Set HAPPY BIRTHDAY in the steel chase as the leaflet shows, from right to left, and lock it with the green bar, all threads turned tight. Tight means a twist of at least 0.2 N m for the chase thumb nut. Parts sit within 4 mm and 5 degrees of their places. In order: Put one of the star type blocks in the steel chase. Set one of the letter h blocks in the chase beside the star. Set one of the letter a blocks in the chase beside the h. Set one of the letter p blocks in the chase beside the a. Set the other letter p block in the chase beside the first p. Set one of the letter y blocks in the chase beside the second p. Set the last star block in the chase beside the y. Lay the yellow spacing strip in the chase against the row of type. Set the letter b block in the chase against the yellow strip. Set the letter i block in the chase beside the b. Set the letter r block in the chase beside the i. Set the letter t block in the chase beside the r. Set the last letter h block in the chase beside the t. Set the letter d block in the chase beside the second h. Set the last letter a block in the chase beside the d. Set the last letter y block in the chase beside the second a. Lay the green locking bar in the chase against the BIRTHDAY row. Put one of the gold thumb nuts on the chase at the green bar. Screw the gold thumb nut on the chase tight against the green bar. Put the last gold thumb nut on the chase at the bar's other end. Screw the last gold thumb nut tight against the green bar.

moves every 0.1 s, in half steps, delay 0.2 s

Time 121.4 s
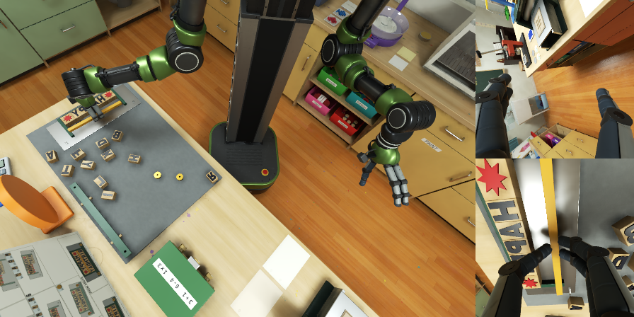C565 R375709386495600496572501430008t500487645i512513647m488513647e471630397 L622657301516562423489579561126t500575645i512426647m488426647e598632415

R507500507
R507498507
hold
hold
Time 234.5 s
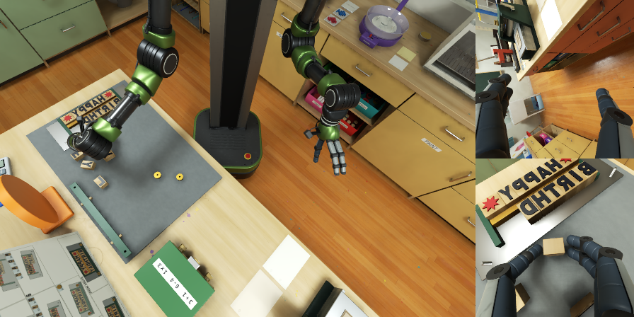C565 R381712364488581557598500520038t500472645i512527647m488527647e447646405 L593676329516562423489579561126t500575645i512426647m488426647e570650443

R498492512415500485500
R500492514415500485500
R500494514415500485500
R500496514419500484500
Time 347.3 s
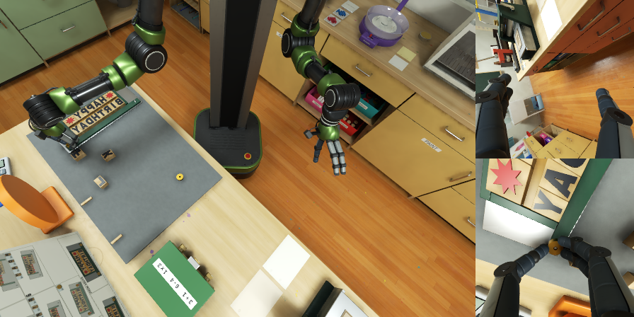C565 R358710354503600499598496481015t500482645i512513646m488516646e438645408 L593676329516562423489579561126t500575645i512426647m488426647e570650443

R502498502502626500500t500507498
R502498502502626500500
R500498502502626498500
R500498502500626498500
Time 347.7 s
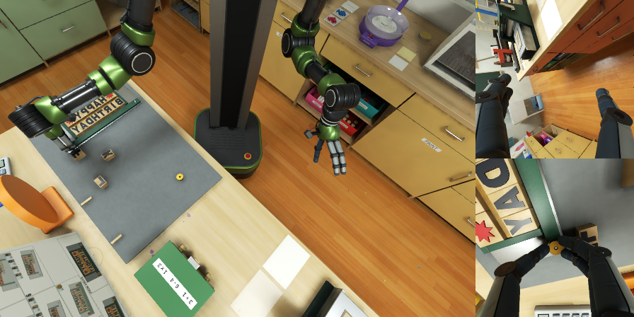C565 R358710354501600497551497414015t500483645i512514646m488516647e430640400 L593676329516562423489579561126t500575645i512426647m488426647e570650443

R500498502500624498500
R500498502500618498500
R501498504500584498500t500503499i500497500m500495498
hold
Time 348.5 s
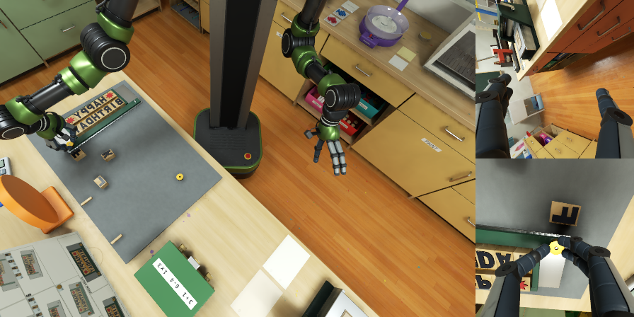C565 R359710353499600498453498412014t500484644i512513646m488517647e416630392 L593676329516562423489579561126t500575645i512426647m488426647e570650443

R500498502500500500500
Rm500493498
hold
Rm500495499
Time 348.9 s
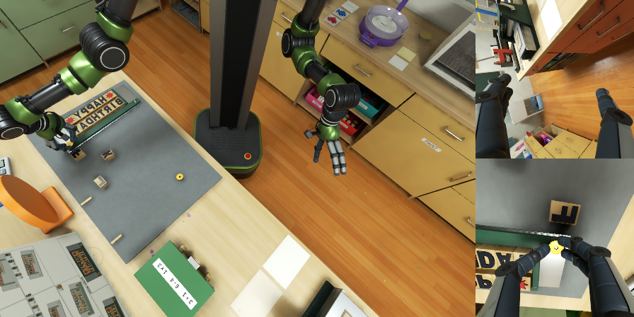C565 R359710353499600498452498412013t500484644i512513646m488516646e415629392 L593676329516562423489579561126t500575645i512426647m488426647e570650443

Ri500497499m500497499
R502498502500500500500
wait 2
Rt500502499m500496499
R502498502500500500500t500503499i500496499
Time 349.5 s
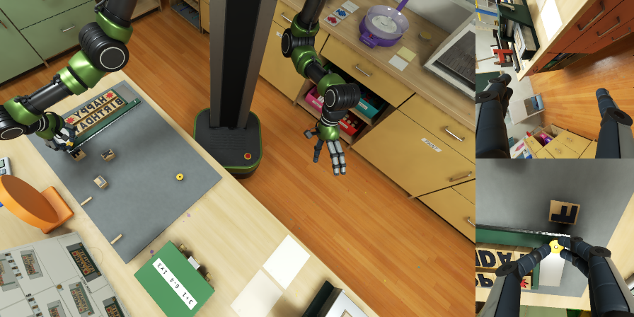C565 R359709353499600499452499412011t500486644i512513646m488515646e415629391 L593676329516562423489579561126t500575645i512426647m488426647e570650443

Rt500503499i500495498m500495499
Rt500503499
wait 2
R501502504496498501500t500499500i500498499m500498499
R499504504494496501500t500494502i500504500m500503500
R499500506494486503500t500489503i500509501m500507501
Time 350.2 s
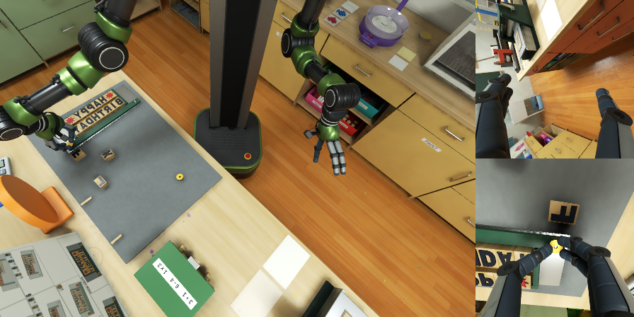C565 R359709353499600500452499412008t500489643i512512646m488514646e415629391 L593676329516562423489579561126t500575645i512426647m488426647e570650443

R501492504495472505500t500489503i500510501m500508501
R500486502496448502500t500492501i500509501m500507501
R500484500500426498500t500497500i500504500m500503500
R500488500502400498500i500501500
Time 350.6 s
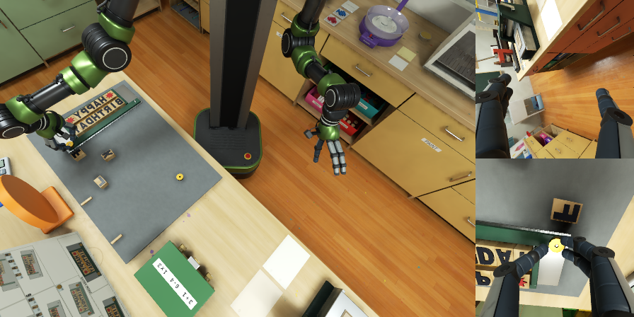C565 R359709354498600497458497409022t500480645i512519646m488519646e417631393 L593676329516562423489579561126t500575645i512426647m488426647e570650443

R500494500502378500500i500499500
R500496502502366500500
R500498502502360502500
R502498502500360502500
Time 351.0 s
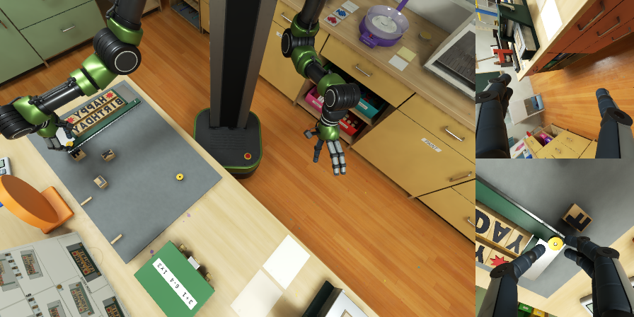C565 R358708354500600496510496401028t500477645i512523647m488522646e423635395 L593676329516562423489579561126t500575645i512426647m488426647e570650443

R502498502498358502500
R502498502498358502500
R500498500498360502500
R500500500498372502500
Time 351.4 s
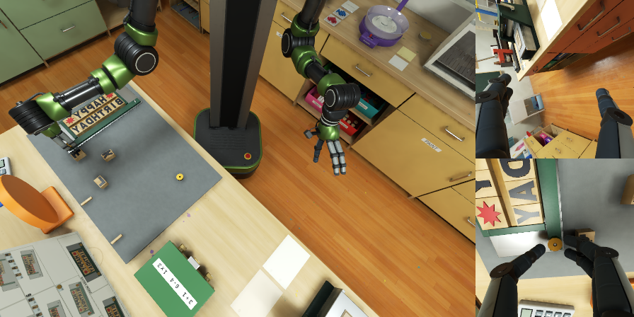C565 R358707354503600498581496441028t500477645i512522647m488522646e433642403 L593676329516562423489579561126t500575645i512426647m488426647e570650443

R500504498496386502500
R500510500496410502500
R500512500496434502500
R500508500498462502500
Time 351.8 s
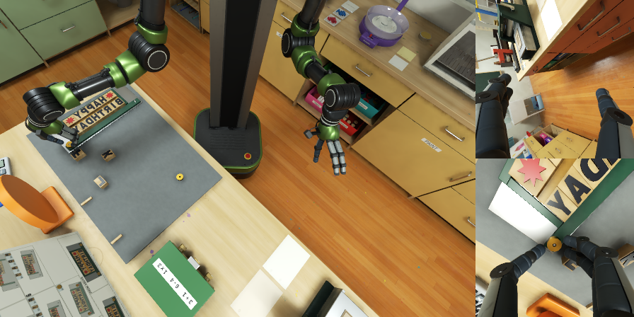C565 R358708353504600501599496516028t500477645i512522647m488522646e440646411 L593676329516562423489579561126t500575645i512426647m488426647e570650443

R500504502
hold
hold
hold
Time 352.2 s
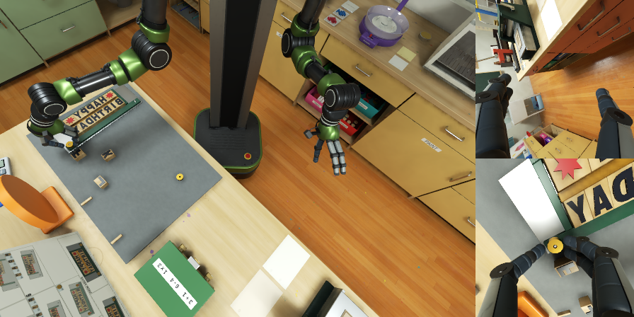C565 R358710353502600501590498544028t500477645i512522647m488522646e441647413 L593676329516562423489579561126t500575645i512426647m488426647e570650443

R500500502t500505500i500495500m500495500
R500502502
Rt500505500i500495500m500495500
R502500502500502500500t500505500i500495500m500495500
R502498502500508500500t500499500i500495500m500495500
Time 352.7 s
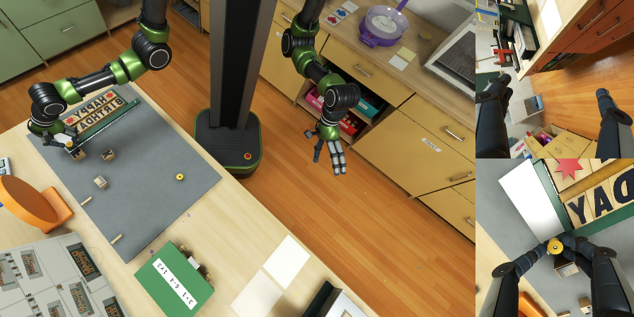C565 R358710353502600501590498545022t500480645i512519647m488519647e441647413 L593676329516562423489579561126t500575645i512426647m488426647e570650443

R502498502500520500500t500499500i500498500m500500499
R502500502500552498500t500505498i500498499m500498499
R500500502500588498500t500509497i500497498m500496498
R500500502500614500500m500496499
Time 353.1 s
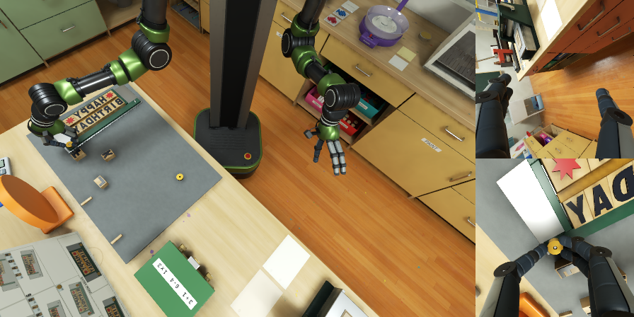C565 R358710353502600501591498540018t500480646i512515647m488516647e441647413 L593676329516562423489579561126t500575645i512426647m488426647e570650443

R500498502500624502500t500508498i500497499m500495499
R502500504502626502500t500505499i500499500m500496499
R502500504502626500500
R502502502502626500500t500503499
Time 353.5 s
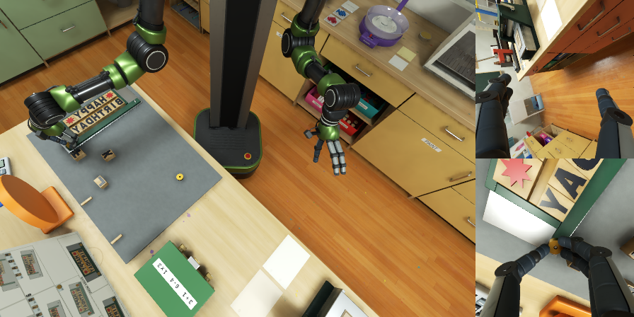C565 R358710353503600499600497492014t500484645i512513646m488515646e438645408 L593676329516562423489579561126t500575645i512426647m488426647e570650443

R500502500500626500500m500495498
R498500498500626500500i500503501m500493498
R500502502502626498500i500500501m500495499
R502502502502626498500
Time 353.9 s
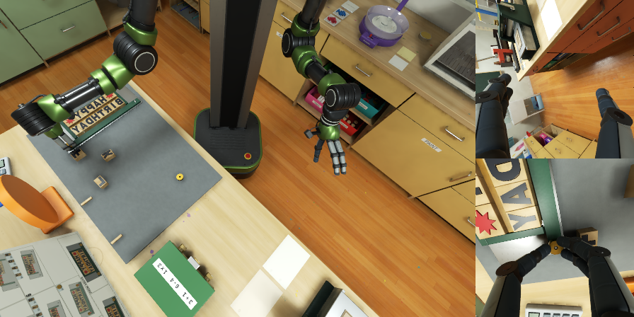C565 R358710354501600497561497421011t500485644i512512645m488515646e430640400 L594676329516562423489579561126t500575645i512426647m488426647e570650443

R500502502500620498500i500498500m500497500
R496502502500584498500
R499504504501544496500
R501502504t500504499i500498499m500497499
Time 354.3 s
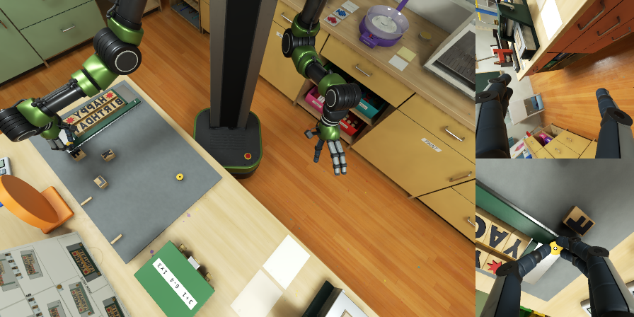C565 R359710353498600497491497400010t500486644i512511646m488514646e421633393 L594676329516562423489579561126t500575645i512426647m488426647e570650443

R501502504500504500500
Rt500505498i500497498m500496498
hold
hold
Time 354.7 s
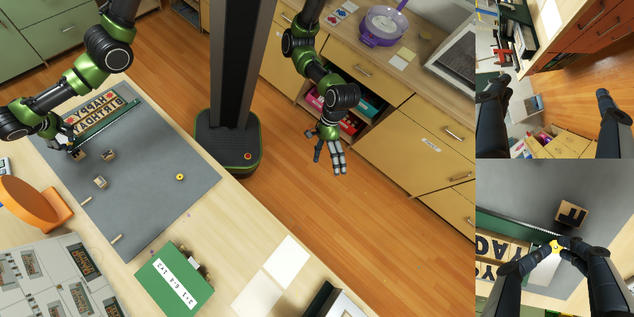C565 R359710354499600498473498404009t500487644i512512646m488514646e418631392 L593676329516562423489579561126t500575645i512426647m488426647e570650443

R500498502
hold
hold
Rt500502500
R502498502
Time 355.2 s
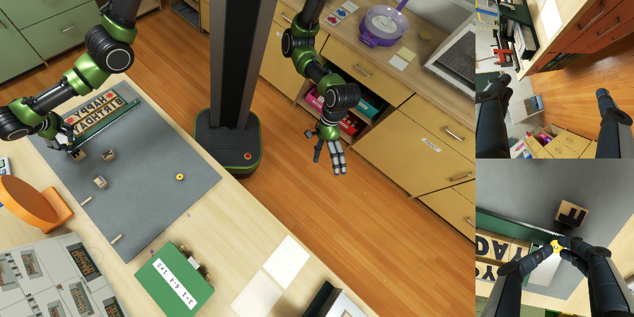C565 R359710354499600498472498404007t500489642i512513646m488514646e418631392 L593676329516562423489579561126t500575645i512426647m488426647e570650443

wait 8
R500500502t500501500i500497499
R499502504498498500500t500496501i500501500m500500499
R499498504490488501500t500490502i500507500m500505500
R499494506482474504500t500488503i500509501m500508501
R501490506482450502500t500487503i500508501
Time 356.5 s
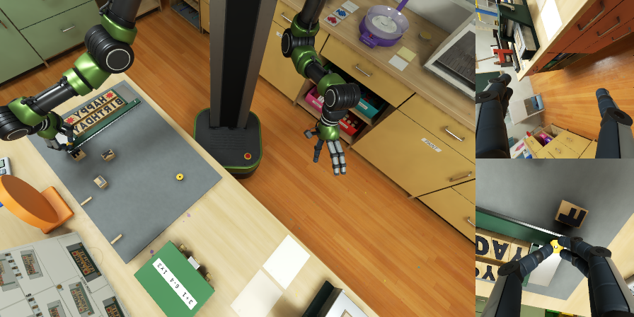C565 R359710354499600497473497404007t500489643i512513646m488514646e418631392 L593676329516562423489579561126t500575645i512426647m488426647e570650443

R501486506490430501500t500494501
R500488502496408501500t500498500
R500494500500392502500
R498496500500382502500
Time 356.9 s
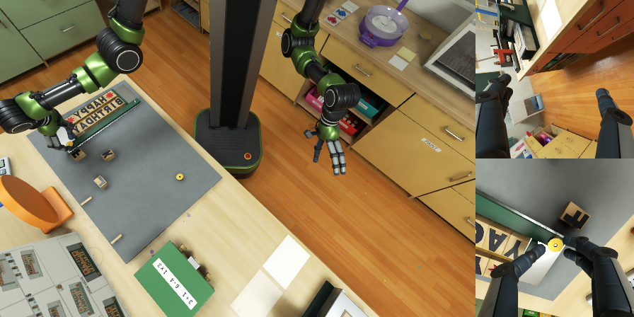C565 R358708354500599488497488401028t500476646i512521646m488521646e423636397 L593676329516562423489579561126t500575645i512426647m488426647e570650443

R498498500500378502500
R500498502500376502500
R500498502500378502500
R500502502500390502500
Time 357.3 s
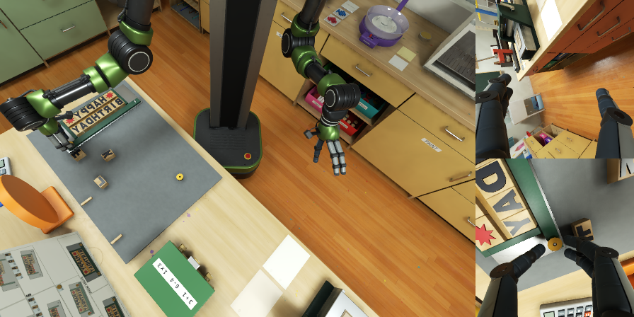C565 R358708354507599491560488421028t500476646i512522646m488522647e429640401 L593676329516562423489579561126t500575645i512426647m488426647e570650443

R500508500498406502500
R502512500498428502500
R500512500498448502500
R500508502500470500500
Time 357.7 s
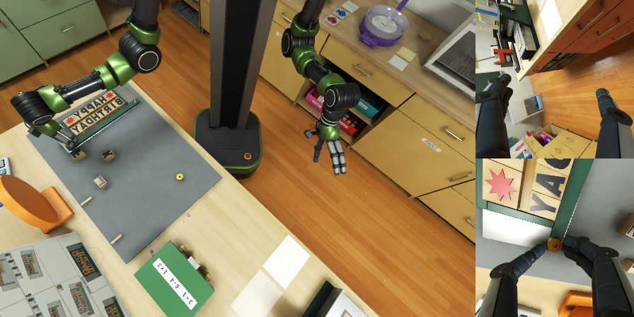C565 R358708354511599497596488475028t500476646i512522646m488522647e434644406 L593676329516562423489579561126t500575645i512426647m488426647e570650443

hold
R502500502
hold
hold
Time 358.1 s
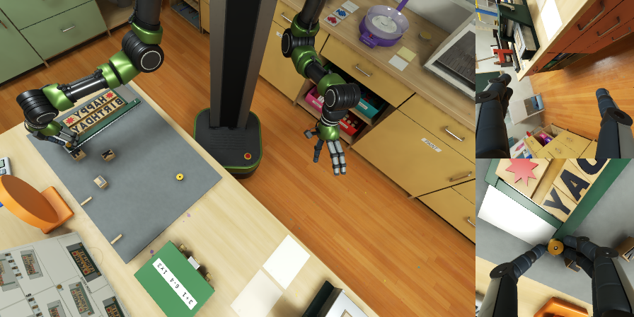C565 R358710353512599500599488499028t500476646i512522646m488522647e435644408 L593676329516562423489579561126t500575645i512426647m488426647e570650443

R502500502t500505500i500495500m500495500
R502502502
R502504502t500505500i500495500m500495500
R502502502500502502500t500505500i500495500m500495500
Rt500501500i500495500m500501500
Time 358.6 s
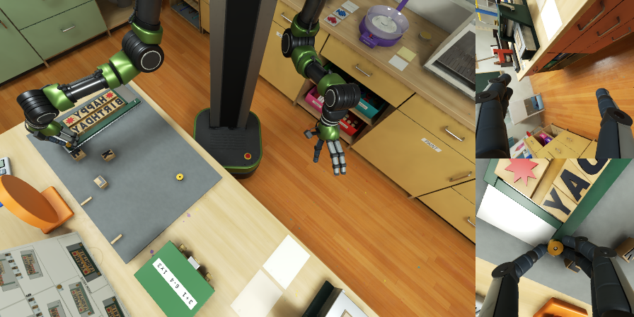C565 R358711353512599500599488499024t500479646i512520647m488520647e435644408 L593676329516562423489579561126t500575645i512426647m488426647e570650443

R500498502500502500500i500495500m500500499
Rt500506498i500497499m500495498
R500500502500504500500t500514495i500492497m500488497
R500500502500512500500t500517493i500489495m500486496
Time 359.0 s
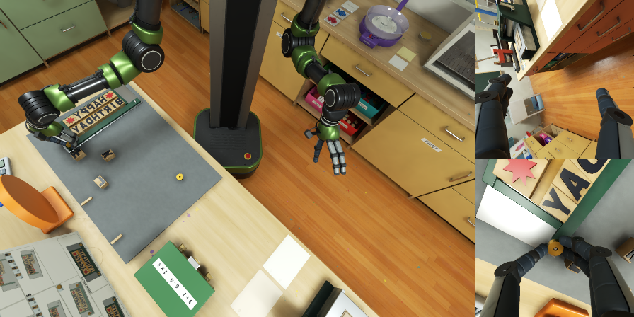C565 R358711353511599500599489498019t500481646i512515647m488519647e436645408 L593676329516562423489579561126t500575645i512426647m488426647e570650443

R502498502498522500500
R502498502498530500500t500516493i500488495m500486495
R502498502500534500500
R502498502500538500500t500517493i500487495m500485494
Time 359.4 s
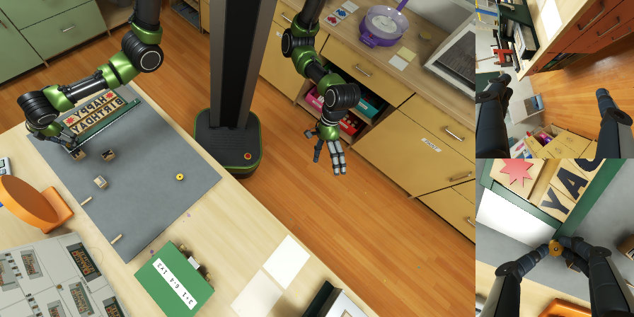C565 R358711354511599499599489492015t500484645i512514646m488517647e435644407 L593676329516562423489579561126t500575645i512426647m488426647e570650443

R502498502500538500500t500519492i500486494m500483494
R502498502500538500500t500521490i500484493m500481492
R502498502500538500500i500485493
R502496502500538500500
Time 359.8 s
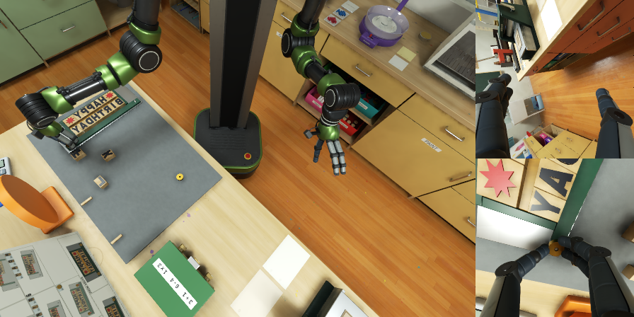C565 R358711354511599497596489474014t500484645i512514646m488517647e434644406 L593676329516562423489579561126t500575645i512426647m488426647e570650443

R502496502500538500500t500520491
R502496500500532500500
R502498500500524500500
R500498500500516500500
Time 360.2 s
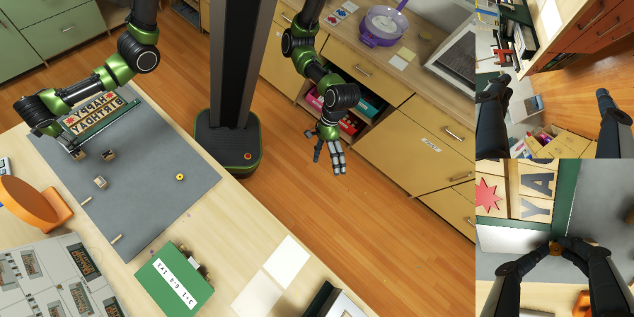C565 R358711354510599494587489451013t500484644i512513646m488517647e433643405 L593676329516562423489579561126t500575645i512426647m488426647e570650443

R500496500500514500500
R500496500500514500500
R502496500500514500500
R502498500500514500500
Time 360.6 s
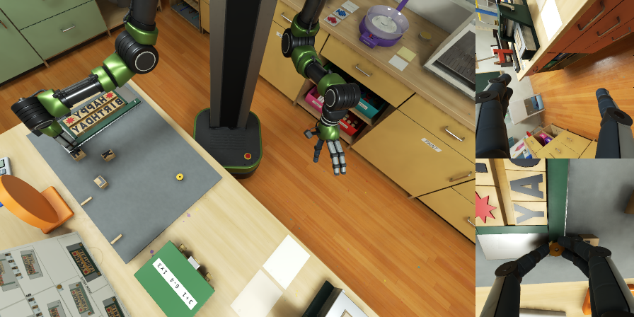C565 R358711354509599493581489442014t500484644i512513646m488517647e432642404 L593676329516562423489579561126t500575645i512426647m488426647e570650443

R500498500500514500500
R500496498500514500500
R500496498498514500500
R500496498498514500500
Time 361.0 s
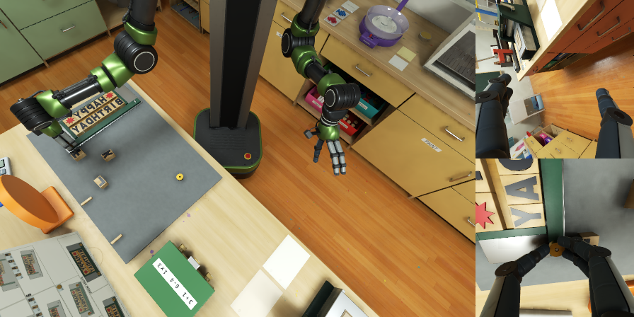C565 R358711354508599493576489436014t500484644i512512645m488518647e431642403 L593676329516562423489579561126t500575645i512426647m488426647e570650443

R500498498498516500500i500488495m500479491
R500496498500522500500
R498496498500528500500
R498496496500522500500
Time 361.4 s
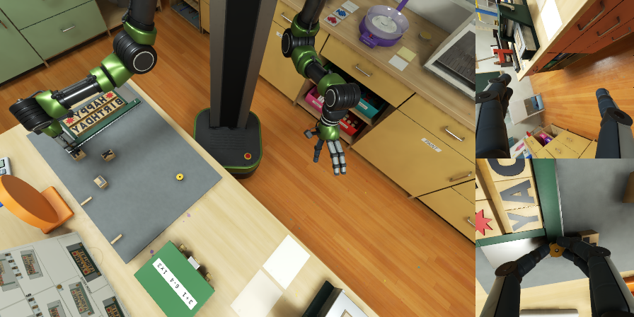C565 R358711354508599492571489430013t500485644i512511645m488518647e431641403 L593676329516562423489579561126t500575645i512426647m488426647e570650443

Ri500491496m500478491
R496496497
R496496497498502500500
hold
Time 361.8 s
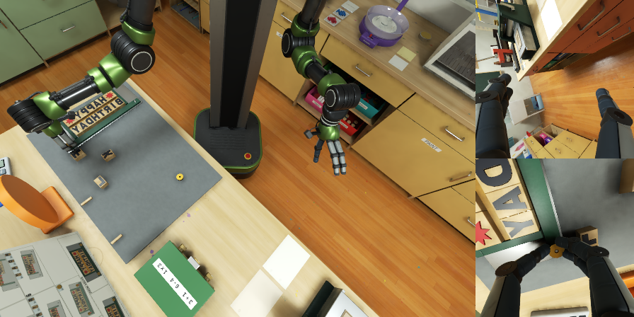C565 R359711354507599491561489422011t500485644i512509644m488518647e430641401 L593676329516562423489579561126t500575645i512426647m488426647e570650443

R500500502500500500500i500493497
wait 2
R500498500
R500498502m500477490
hold
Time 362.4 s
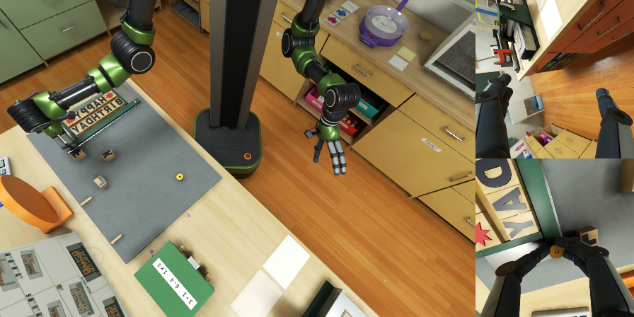C565 R359711355507599492561489421011t500485644i512509644m488518647e430641401 L593676329516562423489579561126t500575645i512426647m488426647e570650443

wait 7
R498498498t500510496i500496499m500486495
R496496497498500502500t500501500i500499500m500498500
Rt500499500i500501500m500501500
R496496497498498502500t500498500i500502500m500502500
R496492497500490500500t500497499i500503499m500503499
R496488497500480500500t500496500i500504500m500504500
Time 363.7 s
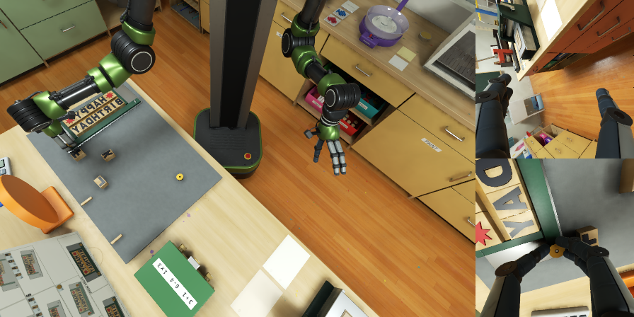C565 R359711355507599491561489422014t500484645i512510645m488520647e430641402 L593676329516562423489579561126t500575645i512426647m488426647e570650443

R496486497500462500500i500504500m500503500
R498490498498444500500i500503500m500501500
R500494500500426500500t500500499m500499500
R502496502500414500500t500499501i500505501
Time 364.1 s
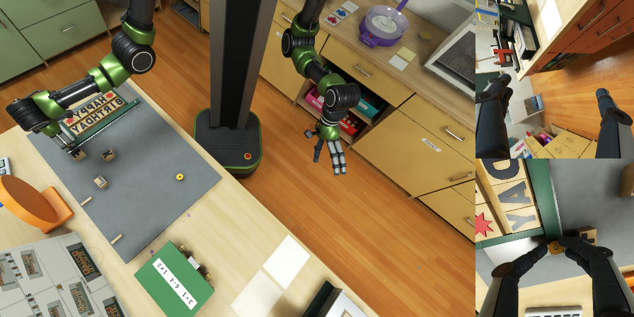C565 R358710354508599492569489429022t500480644i512514645m488524647e430641402 L593676329516562423489579561126t500575645i512426647m488426647e570650443

R502498500500416502500t500498501i500505501
R500502500498424502500i500505501m500499500
R500506502498442502500
R500506502498458500500t500499500i500502501
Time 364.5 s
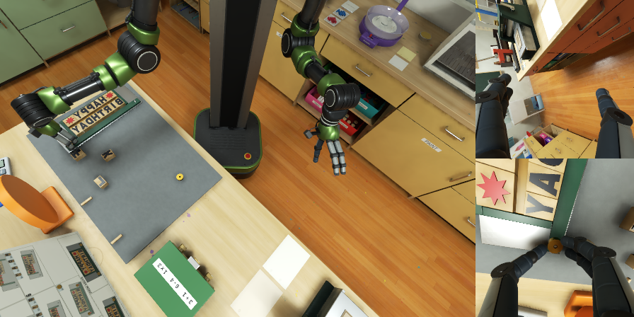C565 R358709353511599497594488468025t500479645i512518646m488523647e434643406 L593676329516562423489579561126t500575645i512426647m488426647e570650443

R502506502500476500500
hold
hold
hold
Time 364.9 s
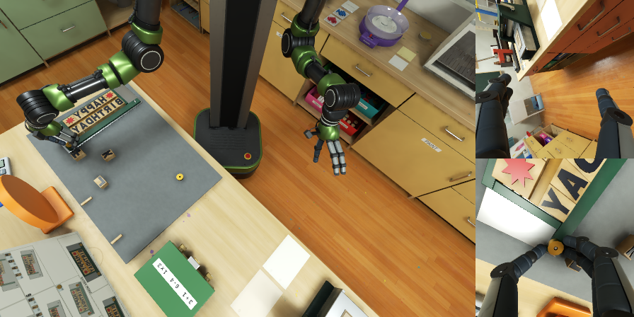C565 R358711353511599500599489497027t500478645i512521646m488522647e435644408 L593676329516562423489579561126t500575645i512426647m488426647e570650443

Rt500504500i500496500m500495500
R500500502i500495500m500494500
R500500502500502500500t500504500i500495500m500494500
Rt500502500i500495500m500494500
Rt500499500i500498500m500499499
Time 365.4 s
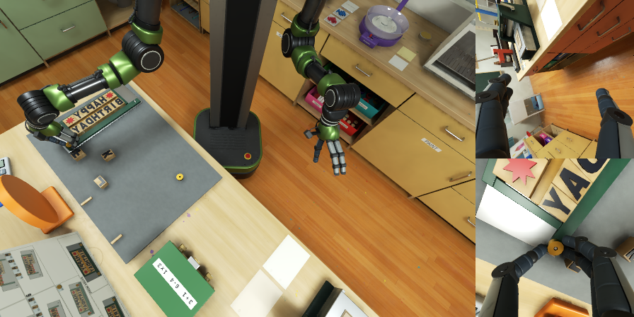C565 R358711353511599500599489498024t500479645i512520647m488520647e435644408 L593676329516562423489579561126t500575645i512426647m488426647e570650443

R502498502500502500500t500507497i500494497m500493497
Rt500516493i500488495m500487494
R500498502500504500500t500522490i500484493m500482493
R500498502498512500500
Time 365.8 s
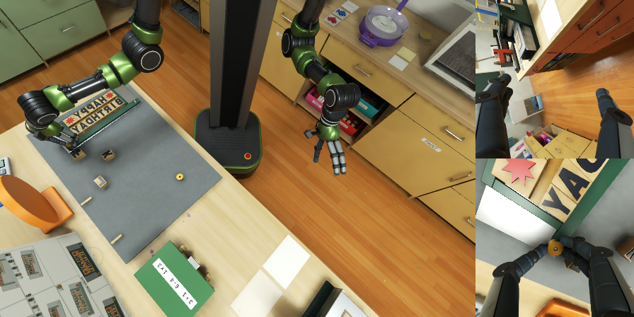C565 R358711353511599500599489497019t500481645i512516647m488517647e435644408 L593676329516562423489579561126t500575645i512426647m488426647e570650443

R500496502498522500500
R502496502498530502500t500514495i500489496m500486495
R502496502500534502500t500512496i500490497m500487496
R500498502500538500500t500513495i500490496m500485494
